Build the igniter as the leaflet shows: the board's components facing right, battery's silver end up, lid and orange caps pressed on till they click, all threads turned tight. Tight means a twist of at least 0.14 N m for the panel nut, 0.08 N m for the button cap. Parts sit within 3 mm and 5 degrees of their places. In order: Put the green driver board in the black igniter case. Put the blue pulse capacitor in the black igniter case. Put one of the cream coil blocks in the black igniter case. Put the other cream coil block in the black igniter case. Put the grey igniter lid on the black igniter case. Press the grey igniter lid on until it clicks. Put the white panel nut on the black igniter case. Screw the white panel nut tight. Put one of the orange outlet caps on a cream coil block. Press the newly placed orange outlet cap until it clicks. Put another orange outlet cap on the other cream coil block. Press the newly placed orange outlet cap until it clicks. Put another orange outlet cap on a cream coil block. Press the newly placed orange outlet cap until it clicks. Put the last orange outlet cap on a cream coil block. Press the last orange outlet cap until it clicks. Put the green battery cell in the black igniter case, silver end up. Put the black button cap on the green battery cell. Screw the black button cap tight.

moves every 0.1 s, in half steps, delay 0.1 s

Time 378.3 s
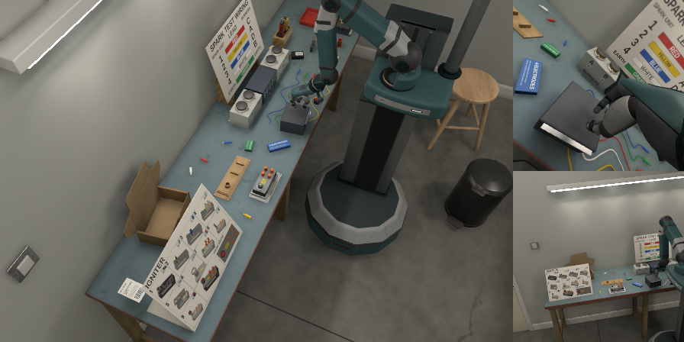C555 R545879601502600499407502536009t515530624i515564625m506543574e565738597

B489500500
hold
hold
hold
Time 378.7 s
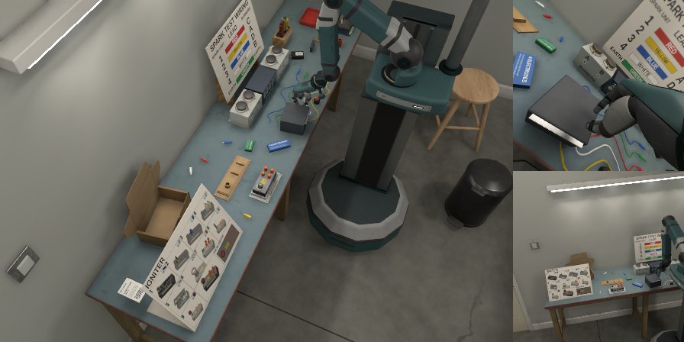C555 R546879604502600499407502536009t515530624i515564625m506543574e566738600

hold
hold
hold
R517504521502504499500t500494500i500506500
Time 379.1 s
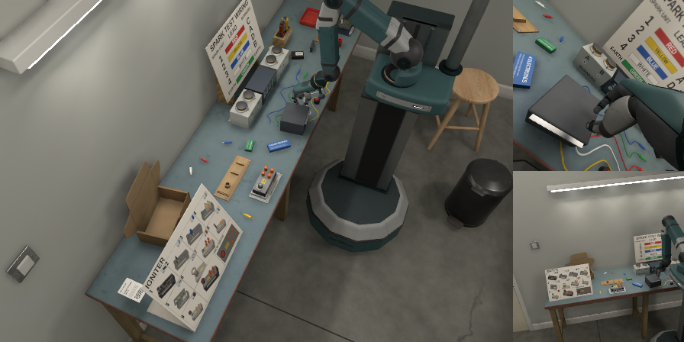C555 R546879604502600499407502536009t515530624i515564625m506543574e566738600

R537510544506510500500t500489500i500511500
R554516565508514499500
R561518577509518496500
R565520582509520496500
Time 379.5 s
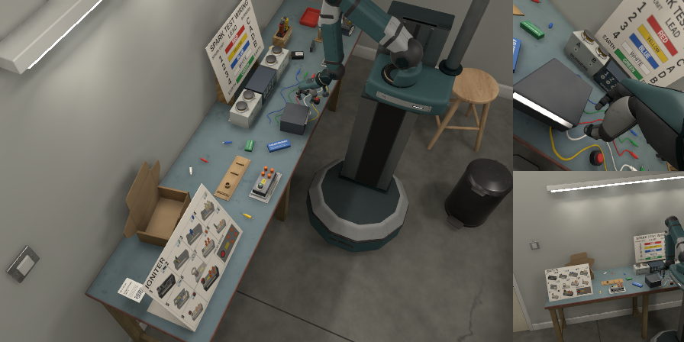C555 R556882616503600504411501545024t515520624i516574626m506543574e569741612

R564520580509518496500
R550528560507514497500
R529534536506508498500
R513524516
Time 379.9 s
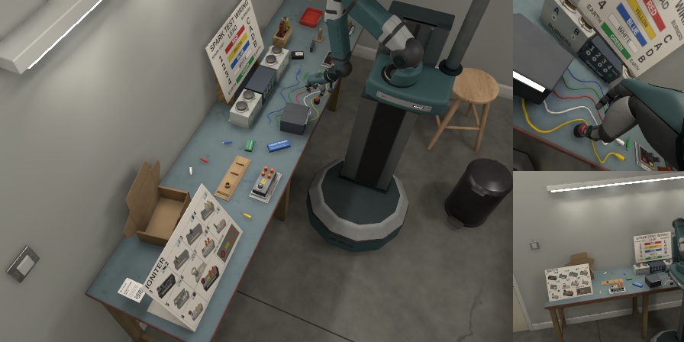C555 R566887628505600508416500554025t515519624i515575626m506543574e574749624

R506508509
R503500503
hold
hold
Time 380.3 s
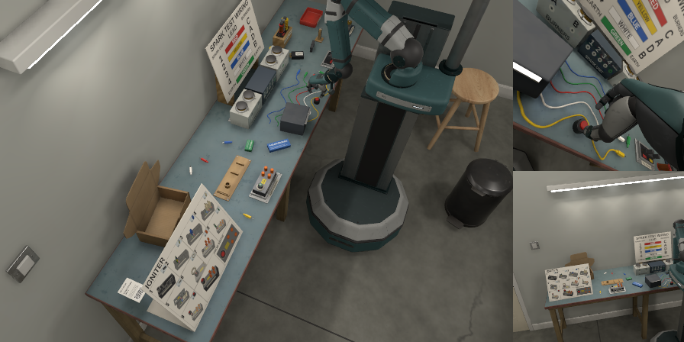C555 R566888629506599509416500554025t515519624i515575626m506543574e574750625

hold
hold
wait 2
R505516502500502500500
R510532503500504500500
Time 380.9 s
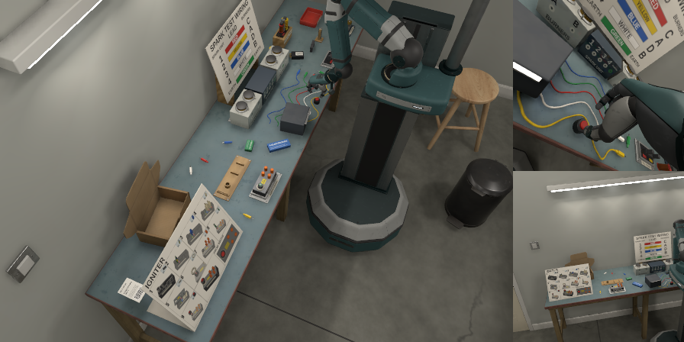C555 R566889629506599509416500554025t515519624i515575626m506543574e574751626

R510538503
R505538502500502500500
R505536502
R503530503
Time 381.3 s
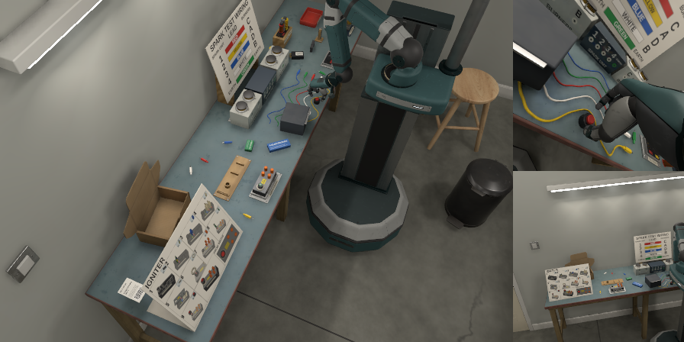C555 R568897630506599509417500556025t515519624i515575626m506543574e573760629

R501516502
R500506500
hold
Rt500505500i500495500
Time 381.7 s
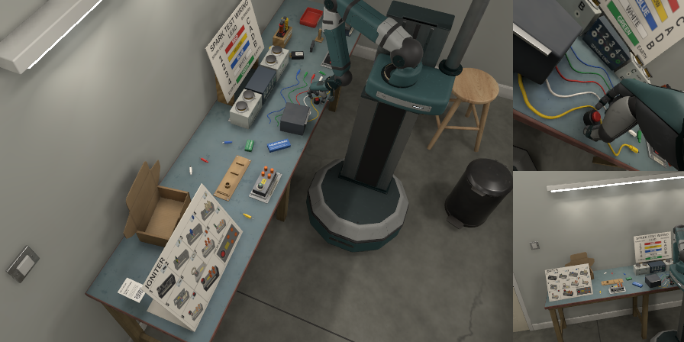C555 R568900630506599509417500556025t515519624i515575626m506543574e573763629

hold
Ri500495500
Rt500504500i500495500
Rt500503500i500495500
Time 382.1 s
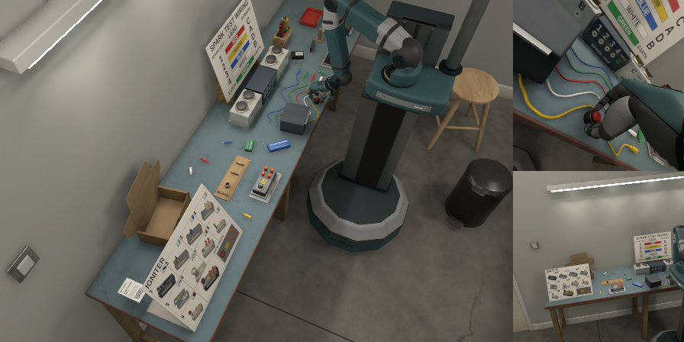C555 R568900630506599509417500556018t515524624i516570626m506543574e573763629

Rt500503500i500495500
Rt500503500i500494500
Rt500501500i500498499
Rt500504499i500495498m500500499
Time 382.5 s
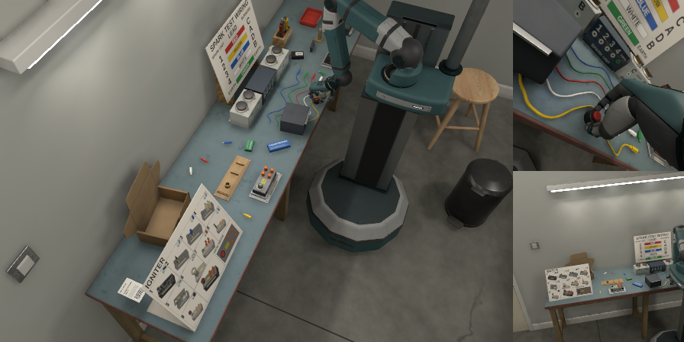C555 R568900630506599509417500556014t515526624i516566626m506543574e573763629

Rt501509498i501491497m500500497
Rt501511497i501490497
Rm500500497
Rm500500497
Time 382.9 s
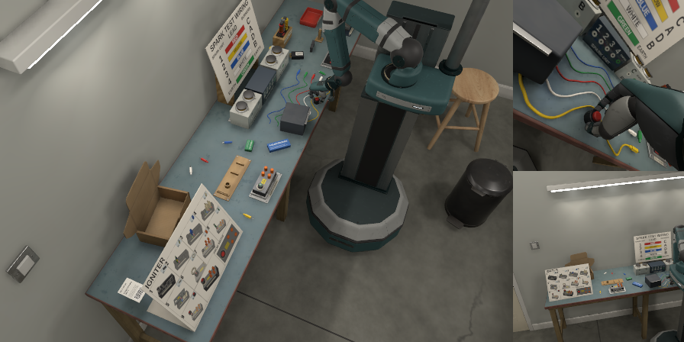C555 R568900630506599509417500556012t515527624i515565625m506543572e573763629

Rm500500497
Rm500500497
R500488500
R499466498m500500497
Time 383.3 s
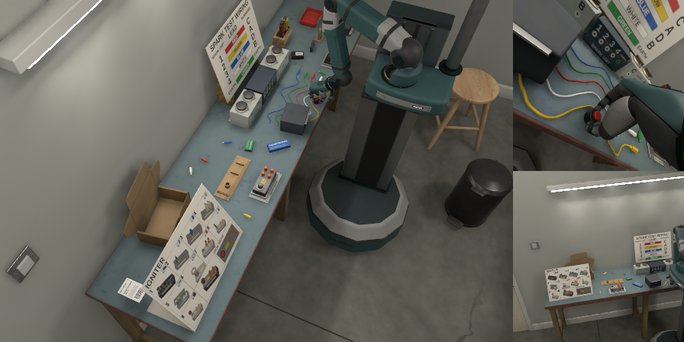C555 R568900630506599509417500556012t515527624i515565625m506543568e573762629

R491448488500496500500
R479438474500490500500m500500497
R466434458500482500500
R456436442500476500500
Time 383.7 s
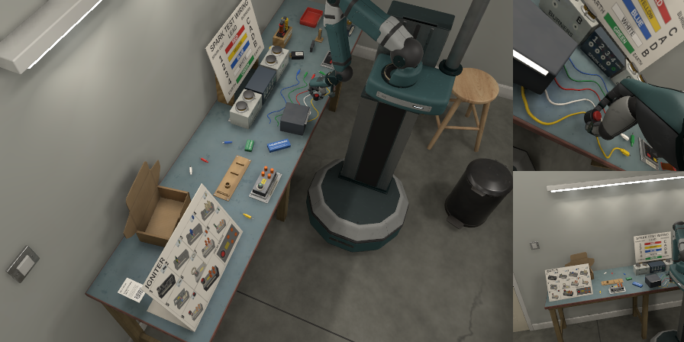C555 R566888626505599509414500551012t515527624i515565625m506543565e572748622

R449444432500472500500t500509498m500501498
R445452427500470500500
R442460424498470501500
R438466421498470501500
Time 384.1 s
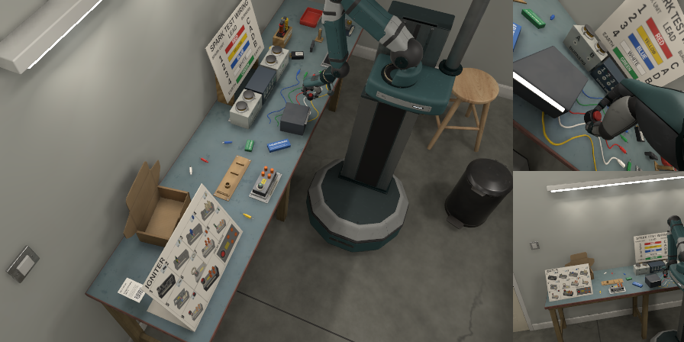C555 R555877613504599511406500533013t515527624i515565625m506544563e570736605

R445474427498474501500
R455478440498480501500
R469486459500486500500
R485494478
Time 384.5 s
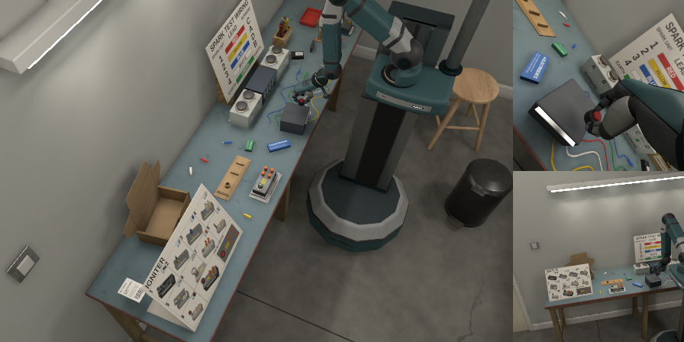C555 R545872599502599511401500516013t515527624i515565625m506544563e569730594

hold
R499500498498500501500
hold
B502500500
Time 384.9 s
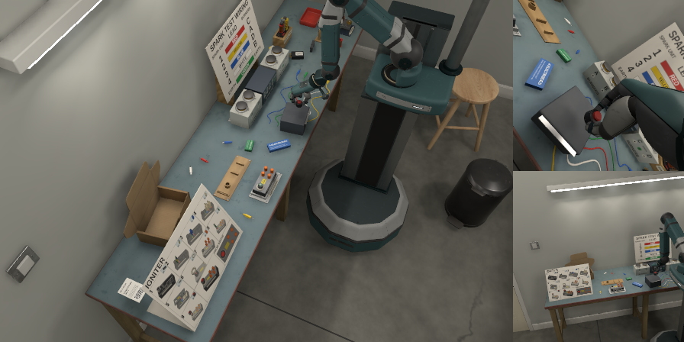C555 R544871598502599511401500514013t515527624i515565625m506544563e569730593

B509500500
R499500498500500500500 B518500500
B528500500
B537500500
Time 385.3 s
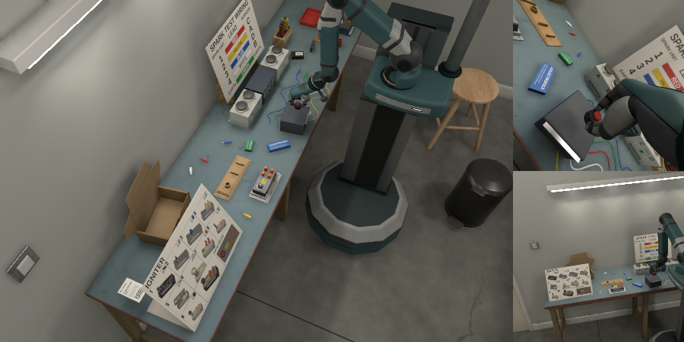C555 R541871591502599510401500514013t515527624i515565625m506544563e566730586

B546500500
B553500500
B559500500
B564500500
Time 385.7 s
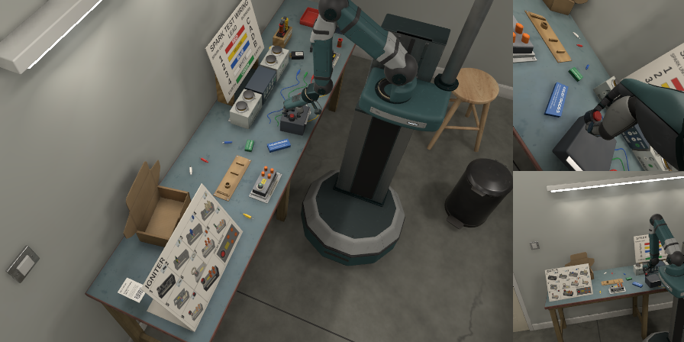C555 R532871571502599510401500514013t515527624i515565625m506544563e557730566

B567500500
B569500500
B570500500
B569500500
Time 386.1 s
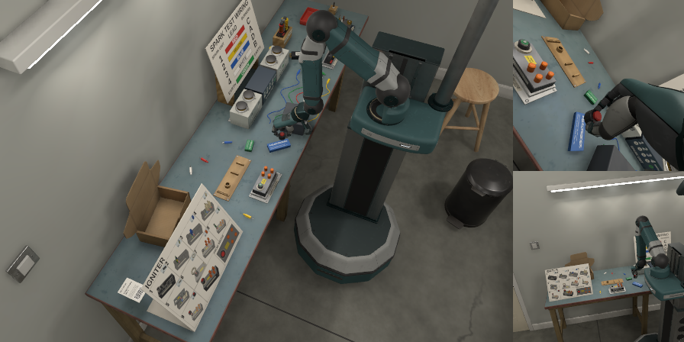C555 R520871545502599511401500514013t515527624i515565625m506544563e545730540

B567500500
B564500500
B559500500
B553500500
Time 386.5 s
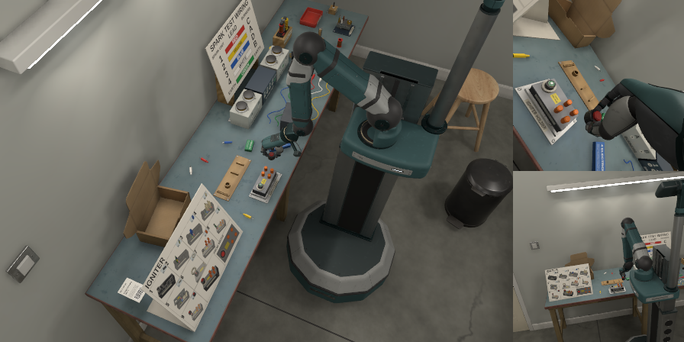C555 R509871519502599511401500514013t515527624i515565625m506544563e534730515

B545500500
B537500500
B528500500
B518500500
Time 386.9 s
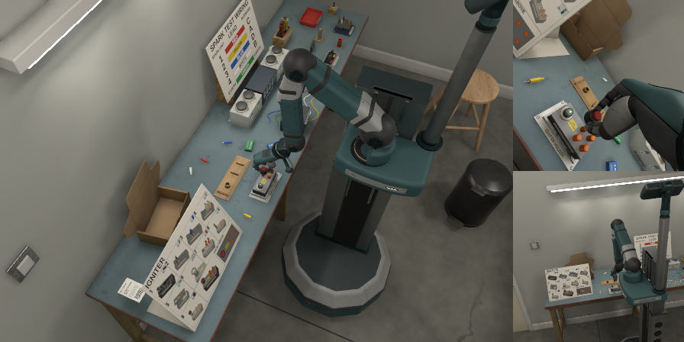C555 R502871504502599511401500514013t515527624i515565625m506544563e528730500

B508500500
hold
hold
hold
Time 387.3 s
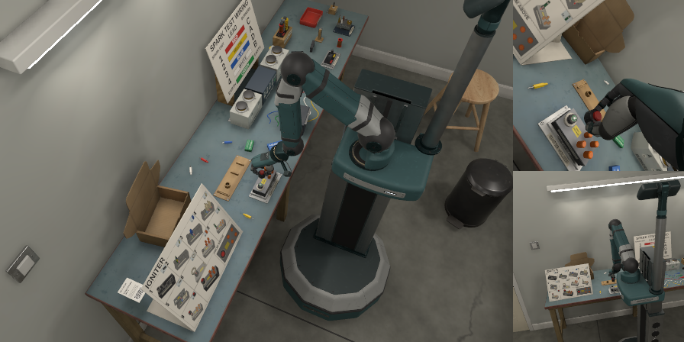C555 R502871503502599510401500514013t515527624i515565625m506544563e527730498

hold
R496522491502496499500
R494542485502492499500
R492550486502492499500
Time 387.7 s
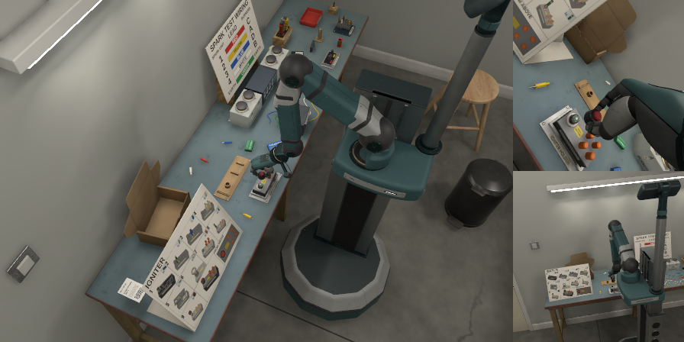C555 R501876501502599511401500512013t515527624i515565625m506544563e523735497

R494544490
R498526494500498500500
hold
hold
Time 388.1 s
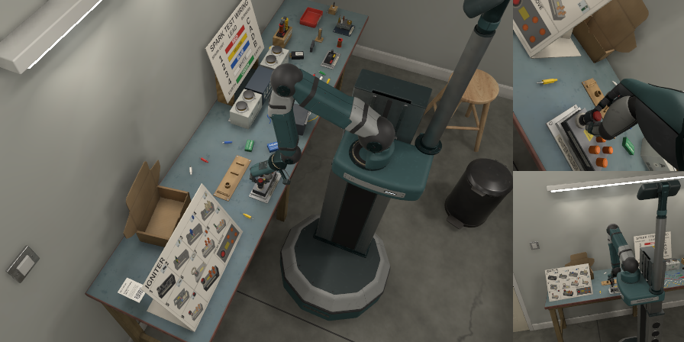C555 R500882500502599512400501509013t515527624i515565625m506544563e520741497

hold
R500506500
R500512500
R500516500
R500518500
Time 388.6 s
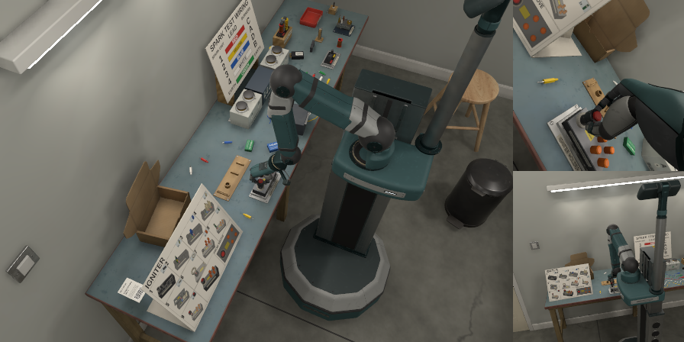C555 R500883500502599512400501509013t515527624i515565625m506544563e518743497

hold
hold
R500500500
hold
Rt500508499i501493499
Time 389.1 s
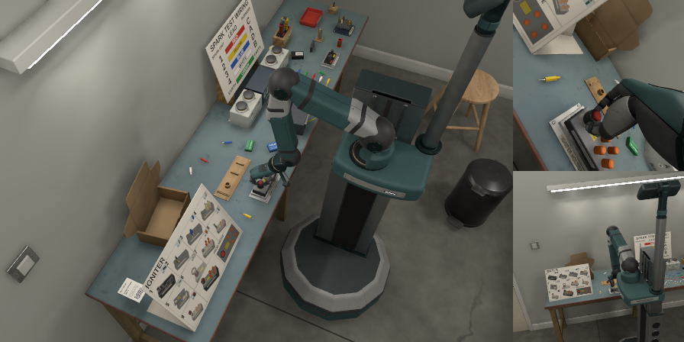C555 R500885500502599512400501509014t515526624i515566625m506544563e518745498

Rt500503500i500498500
Rt500499500i500501500
Rt500497500i500503500
Rt500496500i500503500
hold
Rt500499500i500503500m500499503
Rt500499500m500499506
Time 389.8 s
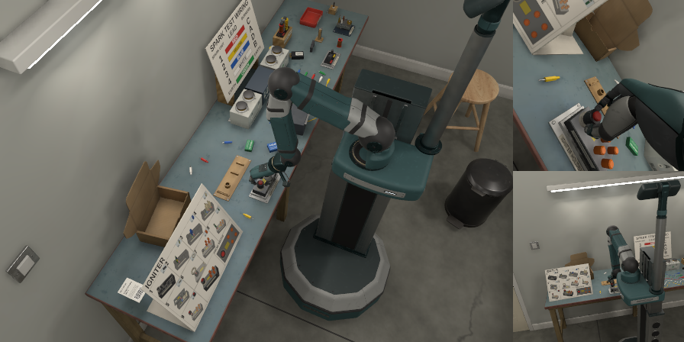C555 R500885500502599512400501509019t515523624i515569625m506544563e518745498

Ri500502500m500498507
Rm500500506
R500498500i500501500m500501506
R500486500m500501504
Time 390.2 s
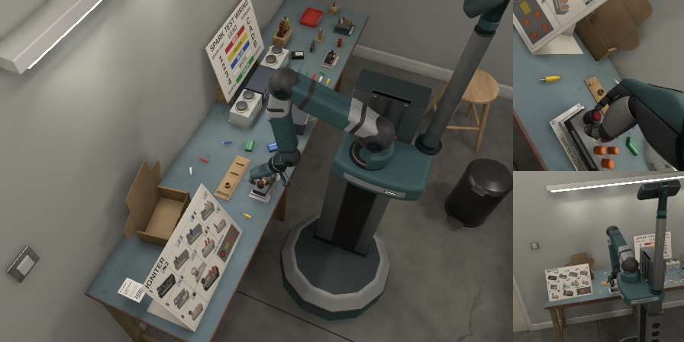C555 R500885500502599512400501509020t515522624i515571625m506543571e518745498

R500476500
R500480500m500500501
hold
hold
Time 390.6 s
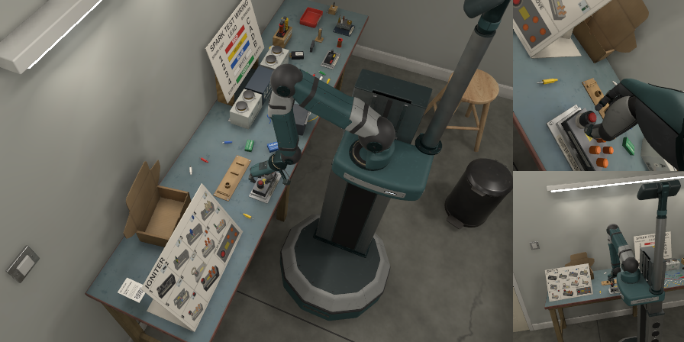C555 R500882500502599512400500509020t515522624i515572625m506543574e519741497

hold
R499490498507488495500
R500478494515472490500
R499468492523458482500
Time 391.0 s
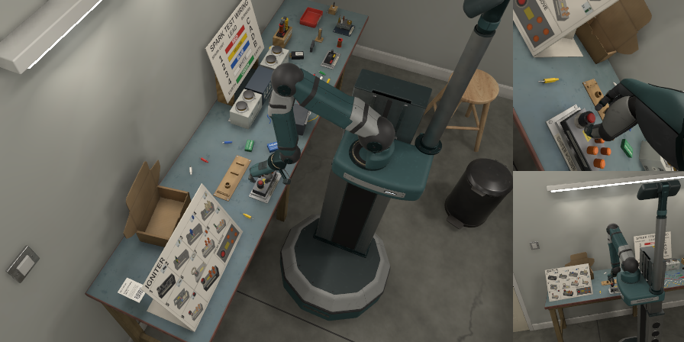C555 R500880500504598517400504500021t515522624i515572625m506543574e521738496

R499462492528446478500
R499460492532436477500
R501460491533430476500i500499500
R501464491532428477500
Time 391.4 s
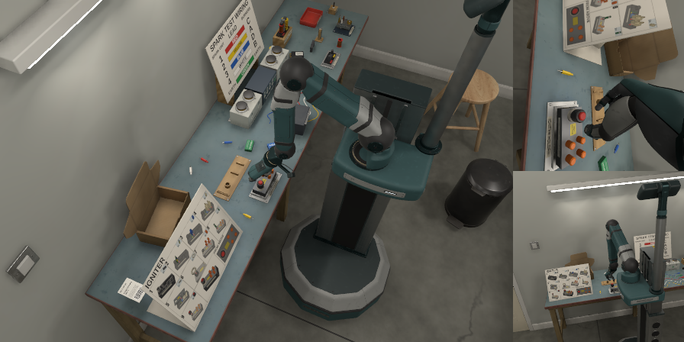C555 R500871499506591542412524460020t515522624i515572625m506543574e528727491

R501470493530428477500
R504476494529426476500
R504482494527424476500
R505490496525424477500
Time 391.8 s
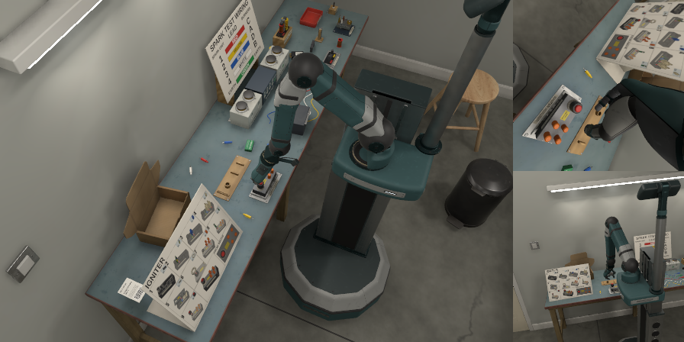C555 R500865498492579560450549428020t515522624i515571625m506543574e532722487

R506498498523424478500
R507506501522422479500
R508512503520422479500
R508518503517422478500
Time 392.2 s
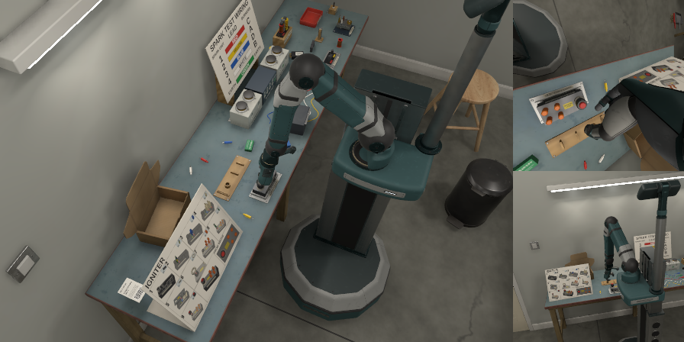C555 R501866498468573561503565424020t515522624i515571625m506543574e532722485

R507524506513422478500
R506534509511420478500
R506542509507420480500
R504544509505428481500
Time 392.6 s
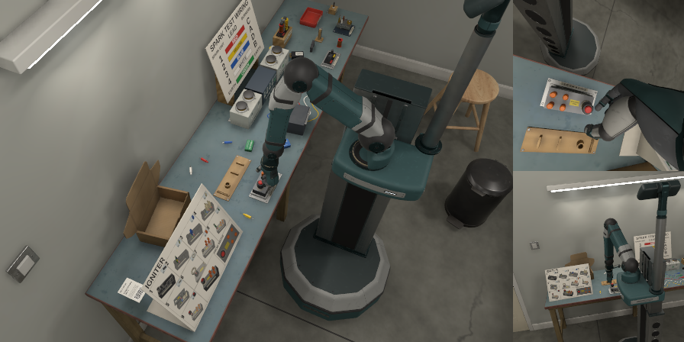C555 R501873499448575542553566447020t515522624i515571625m506543574e527728487

R503542507502438484500
R502540506500456489500
R501536504500474494500
R501522502499488496500
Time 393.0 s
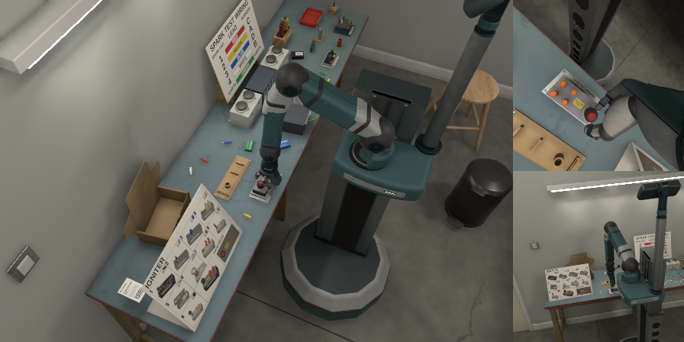C555 R502882499444579523573561469020t515522624i515571625m506543574e522735490

R500506500499496498500
hold
hold
R500508500
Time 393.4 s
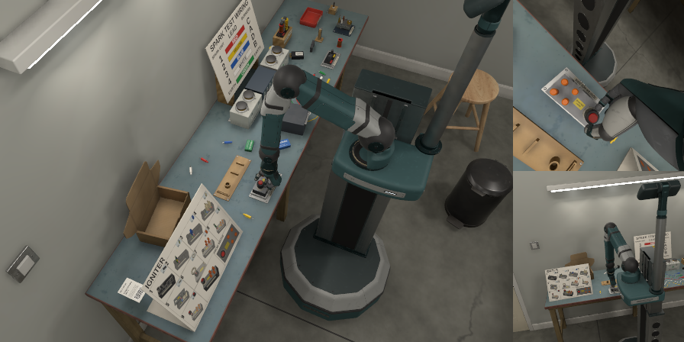C555 R502883499444580522574560470020t515522624i515571625m506543574e521736491

R500516500t501505500i500495500
hold
Rt500505500i500498500
R498500501t500501500i500501500
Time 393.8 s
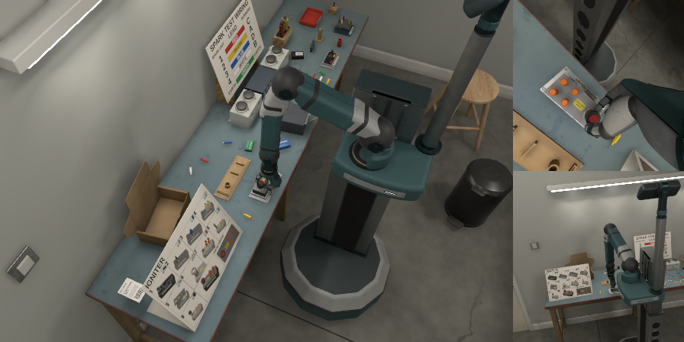C555 R502885499444580522574560470016t515526624i515569626m506543574e520738491

Rt500503499i500495499
Rt501505499i501491498m500500498
R499500498500502500500m500500497
R497500497500520500500t500505499m500500497
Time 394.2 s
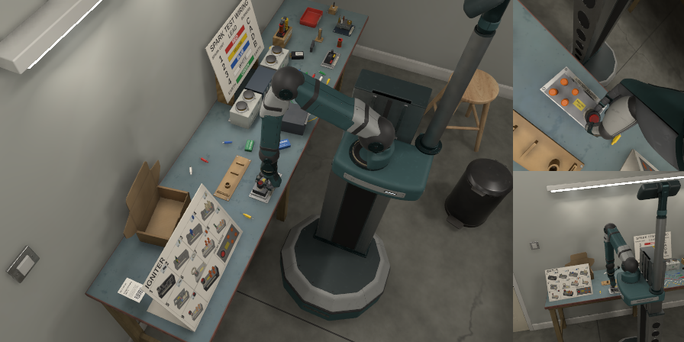C555 R502885499445580523574560470014t515526624i515568625m506543572e520738491

R496500495501542502500m500500497
R493500492501564502500m500500497
R491502493500582500500m500500497
R488502492500596500500
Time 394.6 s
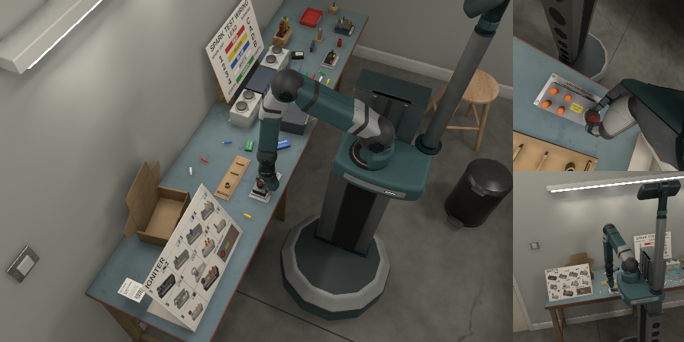C555 R501885499459580544554560441014t515526624i515568625m507543569e519739488

R486500493500604500500
R484500498500608500500
R483500500500608500500
R484502502500608500500
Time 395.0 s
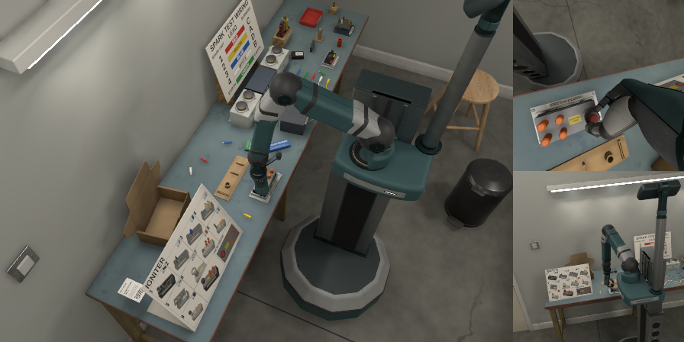C555 R500885498502580560498560420014t515526624i516567625m507543568e518740487

R485502506500608500500
R487500510501608502500t501506499
R489500511501608502500
R492500512500608500500t501507499m500501499
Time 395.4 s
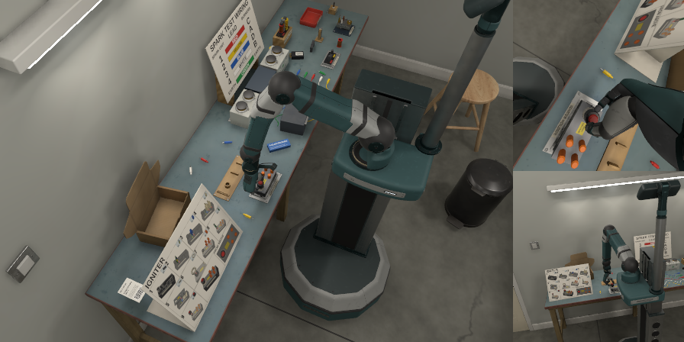C555 R499885499544580541441560446014t515526624i516567625m507543568e518742491

R494500513500608500500
R495502515500608500500t502508498i501493499m500501498
R500502515500608500500m500500497
R503500514500608500500t502509498i501492499m500500497
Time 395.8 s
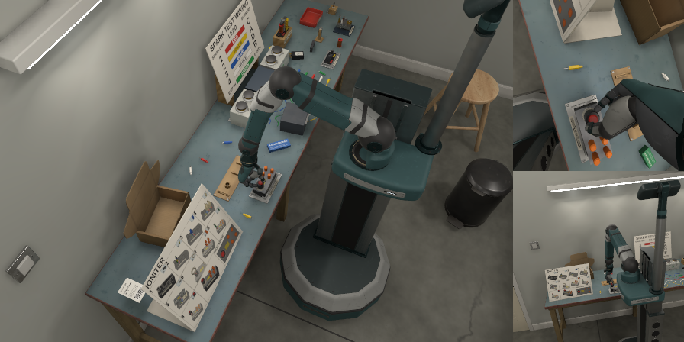C555 R498885500560580496420560505014t515526624i516566625m507544565e519743497

R505500513500608500500t502511498i500492498
R509502512500608500500i501491498m500501499
R511502511500606500500t502511497
R509500507500598500500i501492498
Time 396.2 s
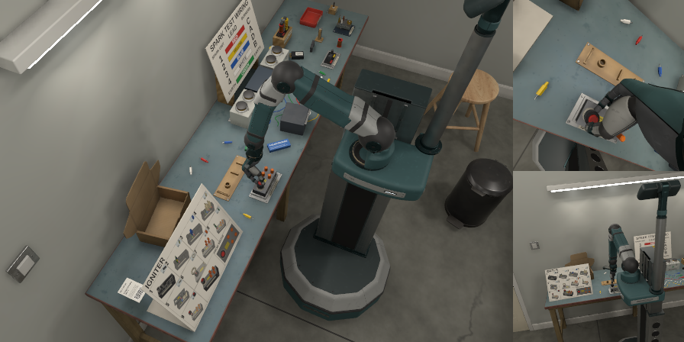C555 R499885502540580455448560560014t515526624i516566625m507545563e521741502

R510500504500588500500m500500499
R510502503500572500500
R507502501500554500500t502508498i501493498
R502500499500530500500t500503500i500498500m500500501
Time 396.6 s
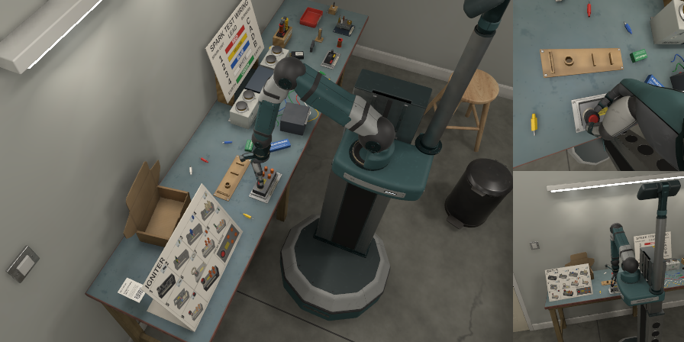C555 R500885502510580441486560579014t515526624i515566625m507545562e522740504

Rt500499500i500501500m500500501
Rt500497500i500503500
R500502500t501497500i501503500
hold
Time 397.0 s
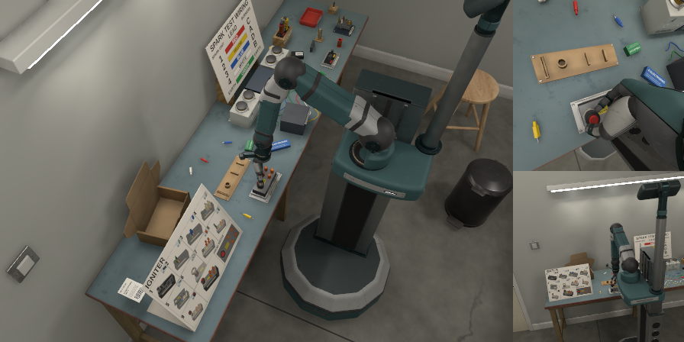C555 R500885502508580440489560579018t514523624i515569625m507545563e522740504

hold
Ri499502500m500499504
Rm500499507
R500496500m500498507
R500494500m500500506
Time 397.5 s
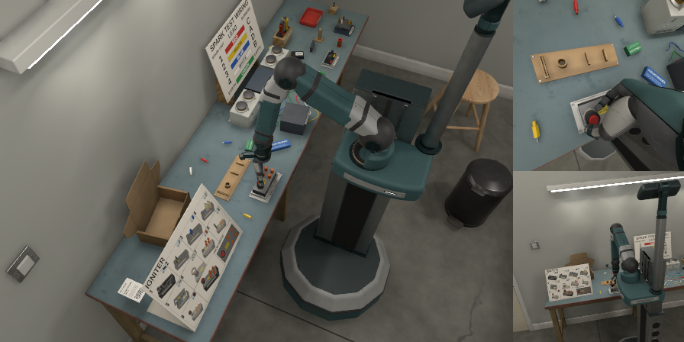C555 R500885502508580440489560579020t514522624i515571625m507544568e522740504

Rm500500502
Rm500500502
Rm500500502
hold
R500500500500498500500
R497500499500480500500
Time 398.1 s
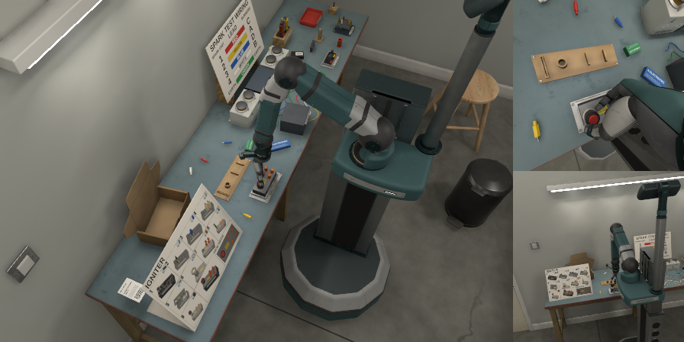C555 R500885502508580440489560579020t514522624i515571625m507543573e522740504

R495500498500458500500
R490500497500434500500
R489500494500416500500
R490500491500402500500
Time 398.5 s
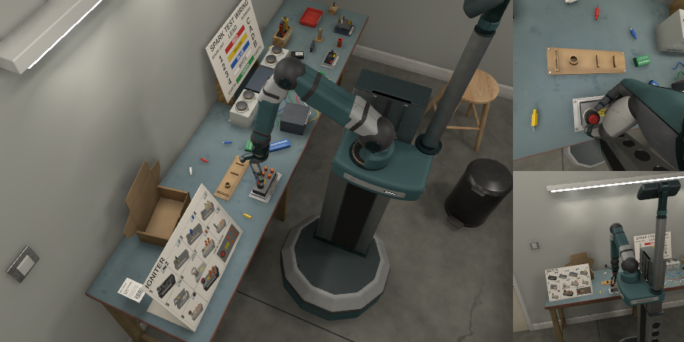C555 R499885502529580447461560570020t515522624i515571625m507543574e521741503

R491500488500394500500
R493500488500392500500
R495500487500392500500
R499500486500390500500
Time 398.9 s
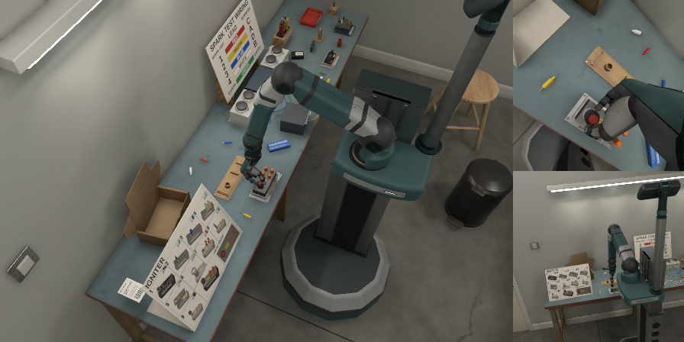C555 R499885500558580483424560523020t515522624i515571625m507543574e519742498

R500500485500390500500
R503500486500390500500
R506500487500390500500
R508500488500392500500
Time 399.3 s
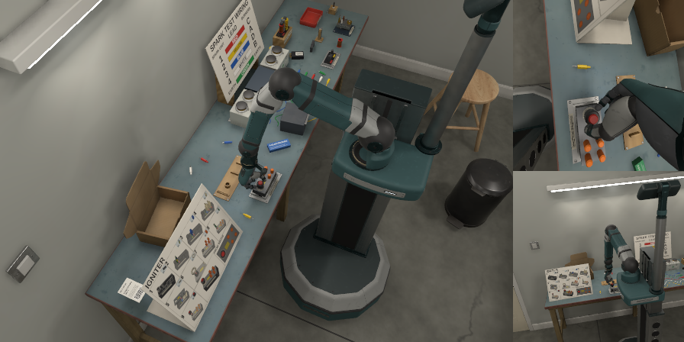C555 R499885499552580530431560460020t515522624i515571625m507543574e518742492

R511500489500392500500
R514500492500390500500
R516500496500390500500
R516500498500390500500
